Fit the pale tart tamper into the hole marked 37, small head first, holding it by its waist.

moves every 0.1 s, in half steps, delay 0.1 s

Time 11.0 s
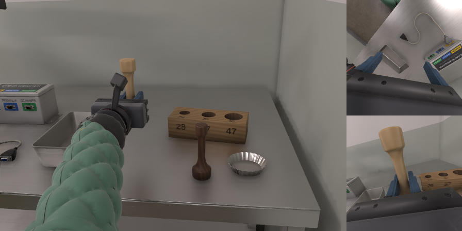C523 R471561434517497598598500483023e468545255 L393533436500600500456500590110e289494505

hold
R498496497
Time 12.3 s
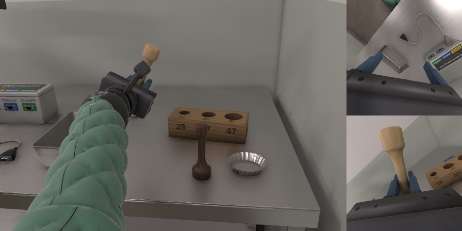C523 R479552438526498597580556480023e467548260 L393533436500600500456500590110e289494505

R552476527522514578500
R553480528526514580500
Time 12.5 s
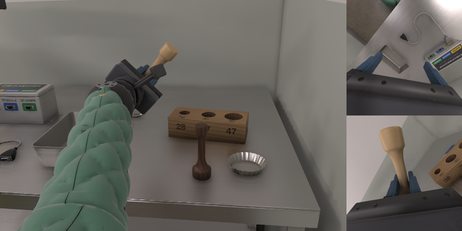C523 R483550441530499595565574481023e467549261 L393533436500600500456500590110e289494505

R553488525528516576500
R553494525531516576500e468566561
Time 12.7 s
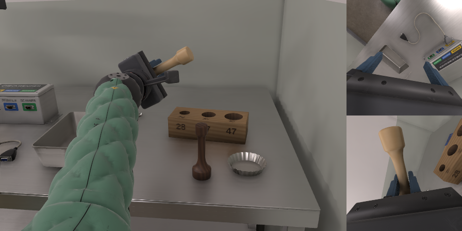C523 R489548444535500594539591486023e465555266 L393533436500600500456500590110e289494505

R552496527533516575500e462566567
R552496527533516575500e454570573
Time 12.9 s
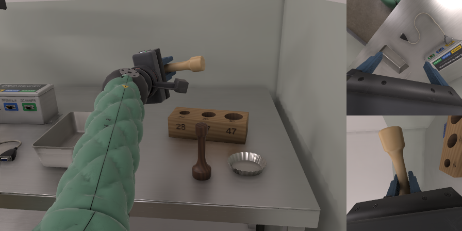C523 R497548448541500591503600499023e460565274 L393533436500600500456500590110e289494505

R553498528536516576500e447574581
R553498525539516573500e444570586
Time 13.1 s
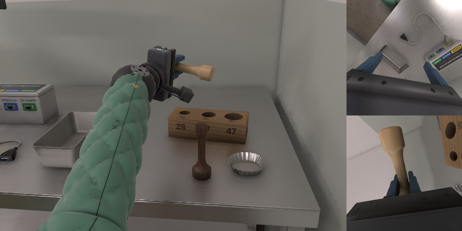C523 R501548451545501589481598508023e457568278 L393533436500600500456500590110e289494505

R552498527542516571500
R551496525542516568500
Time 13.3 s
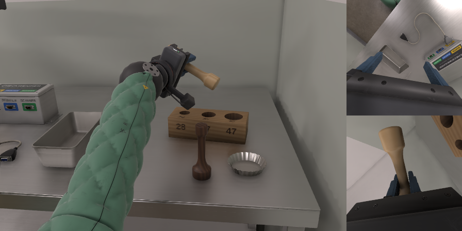C523 R507548454550502587455586523023e452576286 L393534436500600500456500590110e289494505

R547504523544514570500
R541512519545514569500
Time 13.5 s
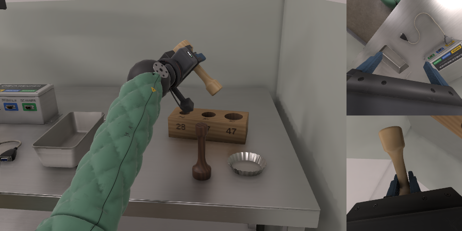C523 R513548457554502584436567539023e445582295 L393533436500600500456500590110e289494505

R533526518543512563500
R525532514539510553500
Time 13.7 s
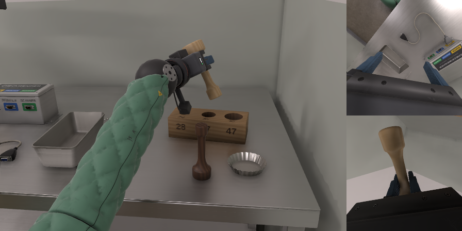C523 R518550459557503582424541551023e437588304 L393533436500600500456500590110e290494505

R518534507531506542500
R510528503520504527500
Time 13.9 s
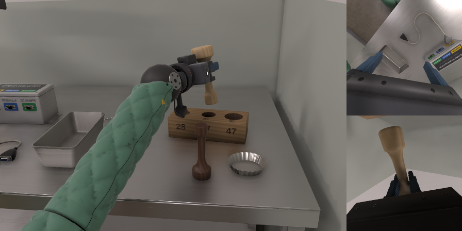C523 R521555462559503581420511558023e427594314 L393533436500600500456500590110e290494505

R504518499511504512500
R500506497504502502500
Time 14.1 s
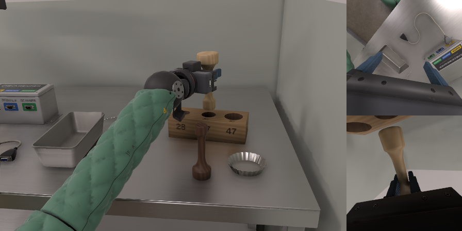C523 R522558462560503580420500560023e424595317 L393533436500600500456500590110e290494505

R499502498500500500500
hold
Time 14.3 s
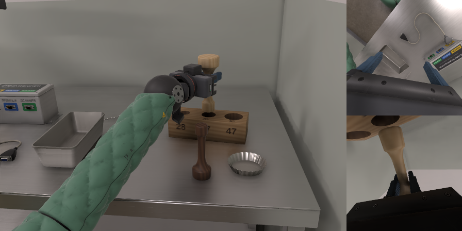C523 R523559462560503580420500560023e423596317 L393533436500600500456500590110e290494505

hold
hold
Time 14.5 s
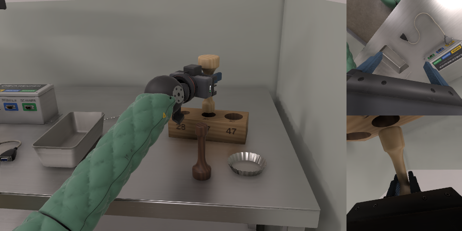C523 R523560462560503580420500560023e424595317 L393533436500600500456500590110e290494505

R498498497
R499502496
R499506496
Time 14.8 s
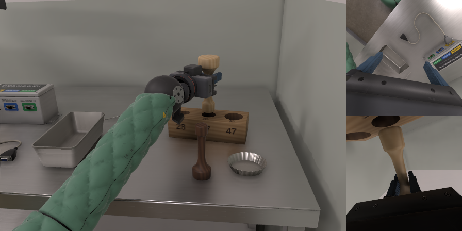C523 R523560462560503580420500560023e423595317 L393533436500600500456500590110e290494505

R499508496
R499508496
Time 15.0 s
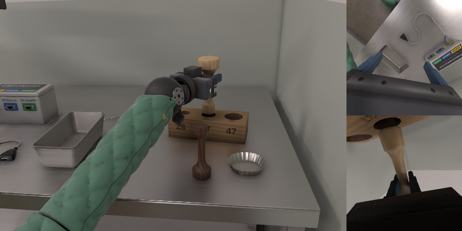C523 R523561462560503580420500560023e423596316 L393533436500600500456500590110e290494505

R499506496
R498506497
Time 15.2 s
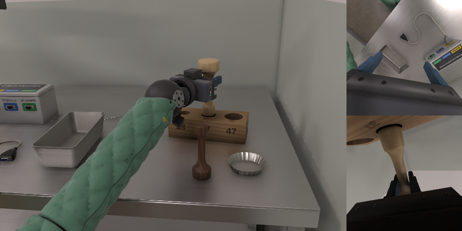C523 R523562462560503580420500560023e423596316 L393533436500600500456500590110e290494505

R499508498
R499508498
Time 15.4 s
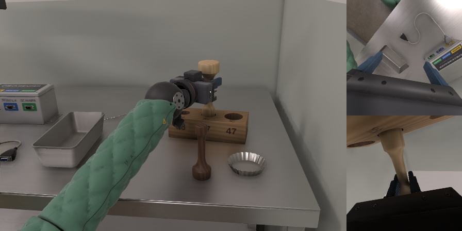C523 R523563462560503580420500560023e423597316 L393533436500600500456500590110e290494505

R499506498
R498506497
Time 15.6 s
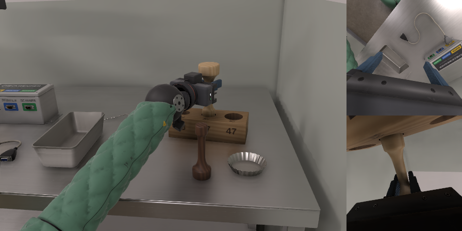C523 R523565462560503580420500560023e422597316 L393533436500600500456500590110e290494505

R499506496
R499508496
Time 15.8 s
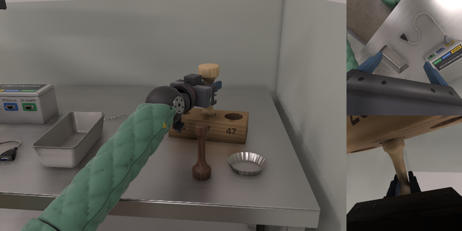C523 R523566462560503580420500560023e422597316 L393533436500600500456500590110e290494505

R499508498
R499508498
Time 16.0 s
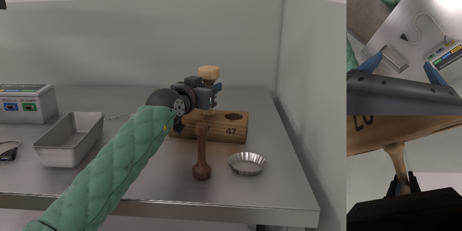C523 R523567462560503580420500560023e422598316 L393533436500600500456500590110e290494505

R498506497
R498508497
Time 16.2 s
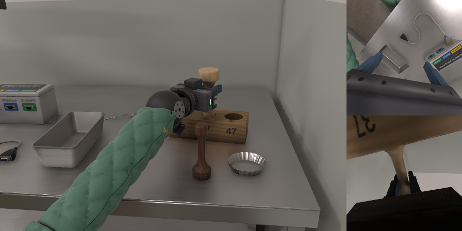C523 R523568462560503580420500560023e421598316 L393533436500600500456500590110e290494505

R498508497
R498508497
